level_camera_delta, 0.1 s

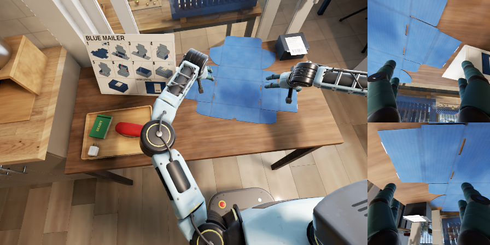R 368 760 498, 10 89 44, -98 1 20, 112, tips 19 -66 131, 19 66 131, -19 66 131, -19 -66 131. L -9 728 531, 1 93 36, -99 7 -15, 112, tips 19 66 131, 19 -66 131, -19 -66 131, -19 66 131. Base. Camera 859, -9 91 40, 100 10 0

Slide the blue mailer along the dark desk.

L512527537511534506500 B500500500
